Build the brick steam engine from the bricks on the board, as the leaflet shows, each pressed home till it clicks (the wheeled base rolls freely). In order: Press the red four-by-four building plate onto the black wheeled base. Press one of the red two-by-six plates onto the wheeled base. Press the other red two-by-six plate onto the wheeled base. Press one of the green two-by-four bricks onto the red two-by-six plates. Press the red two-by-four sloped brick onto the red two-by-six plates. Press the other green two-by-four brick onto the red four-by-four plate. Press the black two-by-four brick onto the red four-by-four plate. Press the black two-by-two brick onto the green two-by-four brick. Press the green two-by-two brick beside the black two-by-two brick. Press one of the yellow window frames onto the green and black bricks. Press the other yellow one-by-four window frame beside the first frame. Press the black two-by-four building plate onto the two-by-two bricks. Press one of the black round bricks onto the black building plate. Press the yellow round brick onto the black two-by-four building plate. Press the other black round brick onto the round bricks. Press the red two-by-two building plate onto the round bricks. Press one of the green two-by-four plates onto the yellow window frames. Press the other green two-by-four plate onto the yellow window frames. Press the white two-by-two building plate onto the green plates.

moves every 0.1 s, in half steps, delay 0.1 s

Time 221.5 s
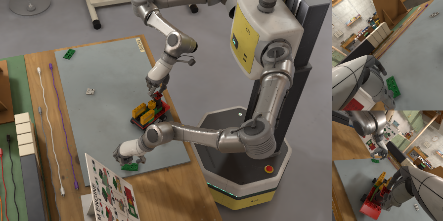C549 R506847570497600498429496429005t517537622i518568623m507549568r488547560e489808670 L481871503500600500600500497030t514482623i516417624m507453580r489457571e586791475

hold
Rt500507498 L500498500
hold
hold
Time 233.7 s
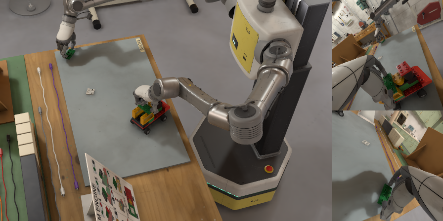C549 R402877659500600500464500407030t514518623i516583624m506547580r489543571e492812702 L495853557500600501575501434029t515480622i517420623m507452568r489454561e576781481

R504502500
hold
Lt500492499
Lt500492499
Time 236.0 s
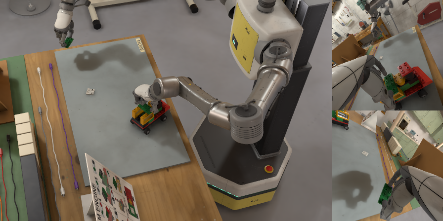C549 R403853657500600500473500404028t515520622i517580623m507548569r489546561e492797705 L494850556500600501575501434032t514482623i517418624m507452569r489454561e578778481

R572452413500474500500 L476474415500474500500m500500507r500501506
R582482402499472498500 L470478395498462501500i500499501m500500506r500501505
R584494398499470498500 L468482385497454499500m500501505r500501504
R586500397499468498500e493506478 L467486383497454499500m500501504r500501503
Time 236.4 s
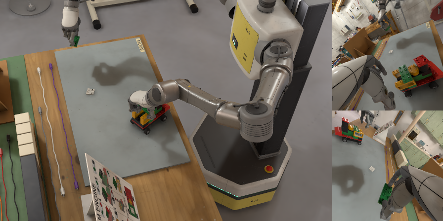C549 R416844642499600500490500401028t515520622i517580623m507548568r489546560e493796708 L490845540500600501586501449035t514484625i516414627m507452576r489455568e584775479

R586500397499468498500e489502469 L469486389498456501500
R584498398499468498500e486504457 L474488405498464501500e508500497
R586500397499466498500e485510448 L478488421497474499500e500496500
R586498397499466498500e485508440 L483490444497484499500
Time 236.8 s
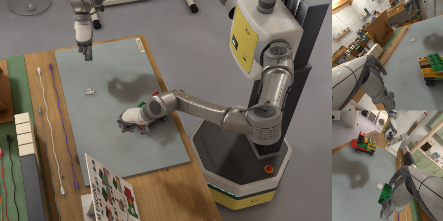C549 R435843618499600500516501401028t515520622i517580623m507548568r489546560e491796702 L482842514500600501598500480035t514484625i516414627m507453580r489456571e589774477

R585502400499466498500e485510433 L491496463498490501500
R582498399499468498500t500508499m500501499r500501500e488506429 L496496483
R584498401499468498500
R584496401500470500500 L501498502
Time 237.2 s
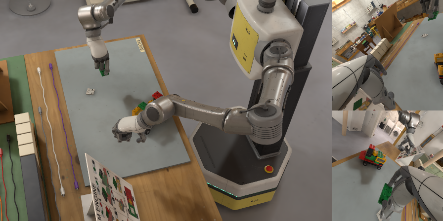C549 R451844598500600500537500407028t515520622i517580623m507548568r489546560e489797692 L480841507500600501599500486035t514484625i516414627m507453580r489456571e589774477

R584498401500472500500
R582498402499472498500e500502412
R584498401497474499500
R581500405498478501500
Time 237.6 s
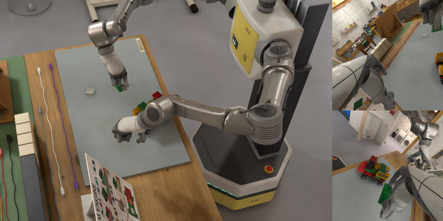C549 R469844576500600501557500418029t515520622i517580623m507549567r489547560e488798674 L480841507500600500599500486035t514484625i516414627m507453580r489456571e589774477

R579502409500480500500t500508498
R569510422500484500500t500508498
R555518438498490501500t500508498e514508434
R534526464497494499500t500508499e511514462
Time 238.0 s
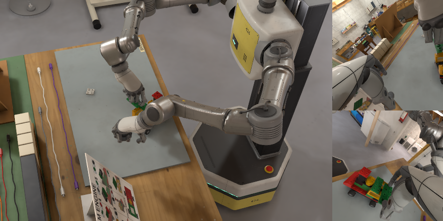C549 R485845557500600501568501427029t515520622i517580623m507549567r489547560e490799656 L480841507500600500599500486035t514484625i516414627m507453580r489456571e589774477

R515528486497498499500t500508499e506516480
R503520498t500508499e503516491
R501506502t500508498
Rt500508498
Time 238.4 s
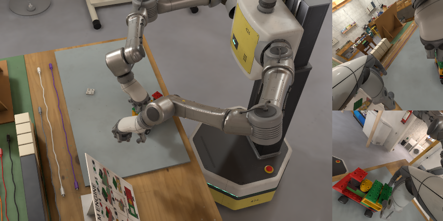C549 R489851551500600500570500429029t515520622i517580623m507549567r489547560e492801651 L480841507500600500599500486035t514484625i516414627m507453580r489456571e589774477

Rt500508498
R502498503t500508499
Rt500508499
Rt500508499 L500496504
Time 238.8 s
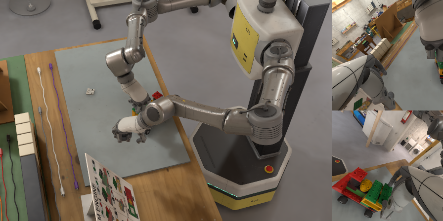C549 R489851551500600500570500429029t515520622i517580623m507549567r489547560e492802651 L480841507500600500599500486035t514484625i516414627m507453580r489456571e589774477

Rt500508498
Rt500508498
Rt500508498
Rt500508498
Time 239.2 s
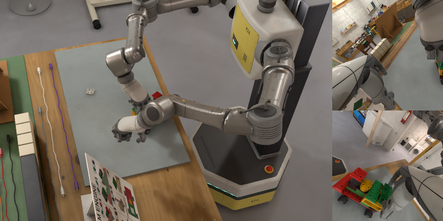C549 R489851551500600500570500429029t515520622i517580623m507549567r489547560e492802651 L480841507500600500599500486035t514484625i516414627m507453580r489456571e589774477

Rt500508499
R502500503t500508499
R500504504t500508499
R500504504t500508498
R502502506t500508498
R503500505t500508498
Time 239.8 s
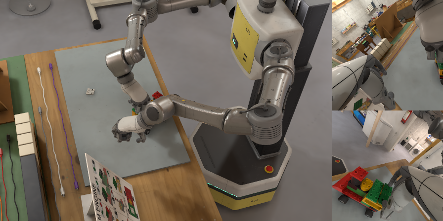C549 R489851552500600500570500429029t515520622i517580623m507549567r489547560e492802651 L480841507500600500599500486035t514484625i516414627m507453580r489456571e589774477

R502502503t500508498
Rt500508499
R502502503t500508499
Rt500508499
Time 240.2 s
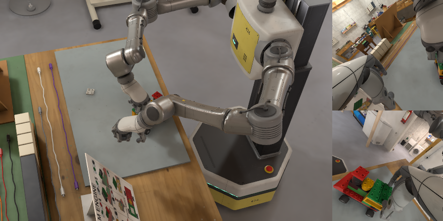C549 R489852552500600500570500429029t515520622i517580623m507549567r489547560e492802652 L480841508500600500599500486035t514484625i516414627m507453580r489456571e589774477

Rt500508498
Rt500508498
Rt500508498
Rt500508499
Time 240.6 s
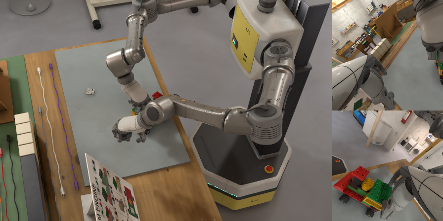C549 R489852552500600500570500429029t515520622i517580623m507549567r489547560e491803652 L480841507500600500599500486035t514484625i516414627m507453580r489456571e589774477

R501500502t500508499
R501508502t500508499
R501516502t500508499
R502522503t500508499
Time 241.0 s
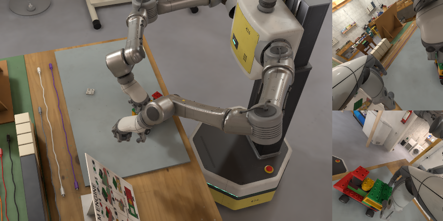C549 R489852552500600500570500429029t515519622i517580623m507549567r489547560e492803652 L480841508500600500599500486035t514484625i516414627m507453580r489456571e589774477

R502524503t500508499
R501524502500498500500t500509499i501493499
R499522503
R499512503
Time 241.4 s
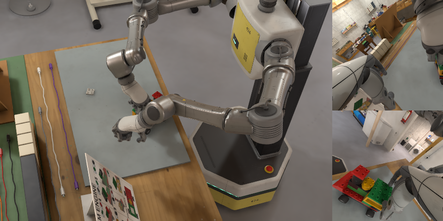C549 R490854552500600499570500429030t514518621i517580622m507549567r489547560e492804651 L481841508500600500599500486035t514484625i516414627m507453580r489456571e589774477

R500500504
R499496503
R502498503
hold
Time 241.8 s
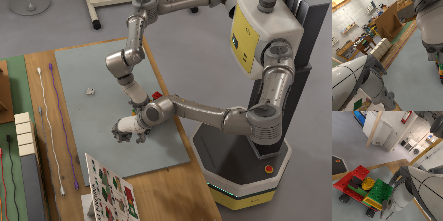C549 R489853552500600500570500429029t515519622i517580623m507549567r489547560e492804652 L480841507500600500599500486035t514484625i516414627m507453580r489456571e589774477

hold
hold
hold
R501498502t500505499i501495499 Lt501497497i501503497
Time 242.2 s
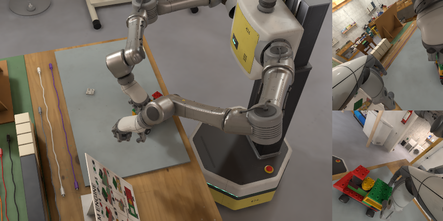C549 R489853552500600500570500429029t515519622i517580623m507549567r489547560e492804652 L480841508500600500599500486035t514484625i516414627m507453580r489456571e589774477

R501496502t500501500i500499500 L502496503t501495497i501505497
R501492502t500499500i500501500 Li501505497
R500486504t500499501 L500496507i500504499
R495476515500504500500t500498502i500502500 L492504522i500504500
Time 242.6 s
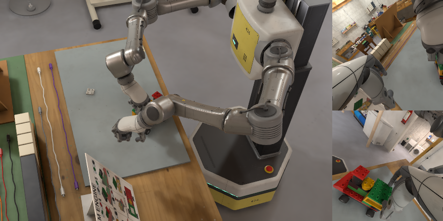C549 R489853552500600500571500429029t515519622i517580623m507549567r489547560e492803652 L480841508500600500599500486028t515480623i517419624m507453580r489456571e589774477

R486470530500508500500t499497503i499505504m500499505r500498504e492484529 L483512540t500499500
R469472558500522500500m500498508r500499506e485480565 L469520566t500497500
R453480585500536500500i500503502m500498508r500499506e482484597 L457522585500498500500
R444486605499550498500m500500506r500499506 L451526601t500500499
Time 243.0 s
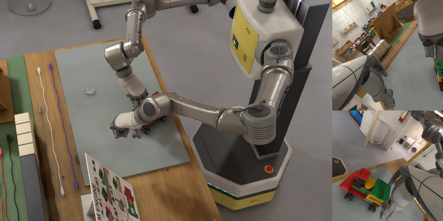C549 R486848558500600500565500424034t514516625i516585626m507547572r489545564e489800660 L476844515500600500599500486025t515479622i517423624m507453580r489456571e582776479

R441486612499560498500m500500504 L448526607498498501500t500499500e411526543
R440488613500568500500m500500503r500499503 L447530610498498501500t500499500e407532551
R440490613500572500500 L446530608e410536556
R440492610500574500500 L448532607501498502500t500499500e413534564
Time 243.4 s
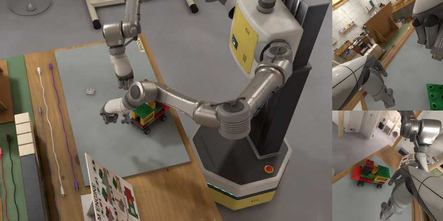C549 R473845581500600500527500404034t514516625i516586626m507547579r489544570e488796688 L465850537501600500599499488023t515477622i517423624m507453580r489456571e564782487

R442492609500574500500 L446532608
R442492609500574500500 L446530608499498503500
R440490610500574500500 L446528608499498503500
R442490609500568500500 L448528607499498503500e428534592
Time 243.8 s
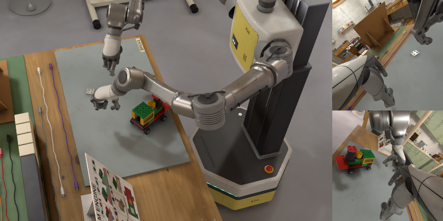C549 R459843604500600500472500404034t514516625i516586626m507547580r489544571e494792712 L453857560501600500599499489022t515476622i517423624m507453580r489456571e547789502

R444490605500560500500 L448530607499498503500e433532598
R452492591503546501500 L447530603499498503500
R458492575503534501500 L450526599501498502500
R470496553503522501500 L459526584501498502500
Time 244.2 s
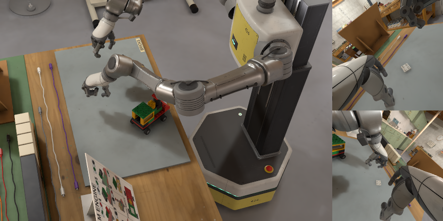C549 R447842626500600499434499425034t514516625i516586626m507547580r489544571e501790727 L441863583501600500600499490022t515476622i517423624m507453580r489456571e532795522

R481496534501514502500 L465524568e472524582
R493496514 L476522544
R499496503 L487516525
R503498498502500499500 L497510509
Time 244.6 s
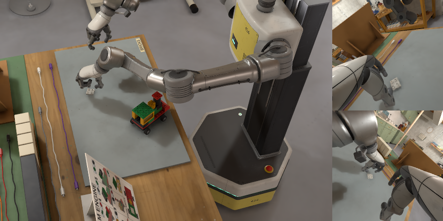C549 R442841635500600500426499433034t514516625i516586626m507547580r489544571e503790731 L433869598501600500600499491022t515476622i517423624m507453580r489456571e526800539

hold
R503496498500500500500
hold
hold
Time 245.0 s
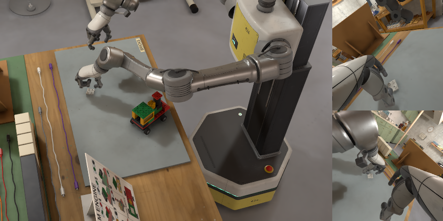C549 R442841635500600500425500433034t514516625i516586626m507547580r489544571e503790730 L432871600500600500600500491022t515476622i517423624m507453580r489456571e525802541

hold
L502498496
R501500497 L503498493
hold
hold
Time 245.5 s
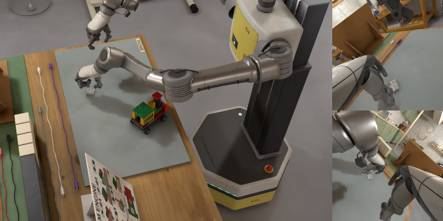C549 R442841635500600500425500433034t514516625i516586626m507547580r489544571e503790730 L432871599500600500600500491022t515476622i517423624m507453580r489456571e525802540

hold
L504510500t500498500i500503500
L504520500t501495500i501505500
L503522498i501505500
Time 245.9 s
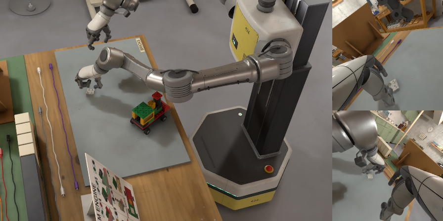C549 R442841635500600500426500433034t514516625i516586626m507547580r489544571e503790730 L432872599500600500600500491021t515476622i517423624m507453580r489456571e525802540

L503518498t501495500i501505500
L503514498t501495500i501505500
L503508498t501495500i500505500
L502504499t501495500i500505500
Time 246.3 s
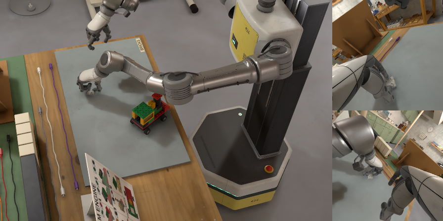C549 R442841635500600500425500433034t514516625i516586626m507547580r489544571e503790730 L432876599500600500600500491012t516469622i518430624m507453580r489456571e526805541

Lt501495500i500505500
Lt501495500i501505500
Lt500498499i500502499
L504500500t501495498i501504497m500500498r500500499
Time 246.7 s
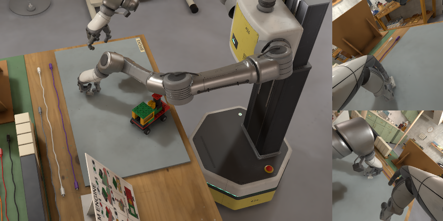C549 R442841635500600500425500433034t514516625i516586626m507547580r489544571e503790730 L432877599500600500600500491005t517465623i519435624m507453580r489456571e526806541

Lt501493497i501506496m500500496r500500497
L503496498t500496499i500503499
L502476499t500497499m500500496r500500497
L502452499m500500497r500500497
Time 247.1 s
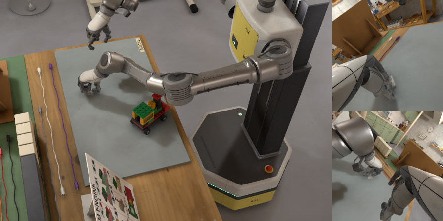C549 R442841635500600500426500433034t514516625i516586626m507547580r489544571e503790730 L432875599500600500600500491005t517465622i518434624m507453576r489456568e526805541

L507424496500506500500m500500497e500452488
Re496504493 L513404491500512500500m500499498r500499498e504436476
L536400474500520500500t500496499i501504498e517432446
L561412454500524500500i501505498m500499499r500499498
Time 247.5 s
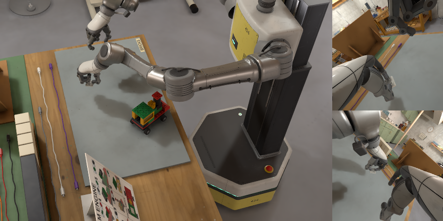C549 R442841635500600500426500433034t514516625i516586626m507547580r489544571e503790730 L434860598499600500599501485006t517465622i518434624m507453573r489456565e526796537

L584442434502526499500t500495498m500500498r500499498
L597472425501528497500t501494498i501506497m500500497r500499497
L604486421501530497500t500493498i501507497e571474392
L604488421501532497500t500492498m500499498r500499498
